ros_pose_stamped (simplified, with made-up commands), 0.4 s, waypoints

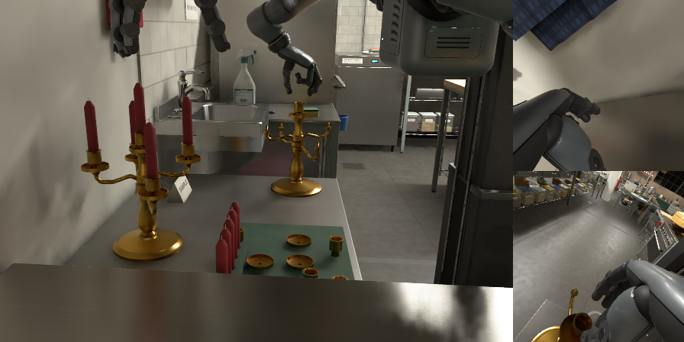R 309 -322 1106, 0 -20 -98, -100 0 -1, 41, tips 16 18 124, 26 76 125, 6 76 124, -13 40 66. L 461 489 1262, 0 0 -100, -82 -58 0, 96, tips 17 13 122, 29 -106 123, 6 -107 125, -18 -107 121. Base. Camera 321 1035 1280, 8 -95 -30, -100 -8 1
right_pose: {position: {x: 0.3089, y: -0.3218, z: 1.1064}, orientation: {x: 0.702, y: -0.705, z: 0.073, w: 0.069}}
right_gripper: {position: 0.0415}
right_thumb: {thumb_x: 0.0165, thumb_y: 0.0178, thumb_z: 0.1236}
right_index: {index_x: 0.0262, index_y: 0.0758, index_z: 0.1248}
right_middle: {middle_x: 0.0056, middle_y: 0.0758, middle_z: 0.1244}
right_ring: {ring_x: -0.0131, ring_y: 0.0401, ring_z: 0.0663}
left_pose: {position: {x: 0.4607, y: 0.4893, z: 1.2619}, orientation: {x: 0.889, y: -0.459, z: 0.000, w: 0.000}}
left_gripper: {position: 0.0960}
left_thumb: {thumb_x: 0.0169, thumb_y: 0.0127, thumb_z: 0.1220}
left_index: {index_x: 0.0291, index_y: -0.1060, index_z: 0.1235}
left_middle: {middle_x: 0.0056, middle_y: -0.1069, middle_z: 0.1246}
left_ring: {ring_x: -0.0180, ring_y: -0.1070, ring_z: 0.1210}
base: {forward: 0.0000, left: 0.0000, turn_left: 0.000}

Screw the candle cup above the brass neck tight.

right_pose: {position: {x: 0.3101, y: -0.3225, z: 1.1038}, orientation: {x: 0.703, y: -0.705, z: 0.072, w: 0.069}}
right_gripper: {position: 0.0413}
right_thumb: {thumb_x: 0.0165, thumb_y: 0.0192, thumb_z: 0.1236}
right_index: {index_x: 0.0260, index_y: 0.0759, index_z: 0.1248}
right_middle: {middle_x: 0.0056, middle_y: 0.0754, middle_z: 0.1244}
right_ring: {ring_x: -0.0133, ring_y: 0.0405, ring_z: 0.0659}
left_pose: {position: {x: 0.4612, y: 0.4894, z: 1.2617}, orientation: {x: 0.889, y: -0.459, z: -0.001, w: 0.001}}
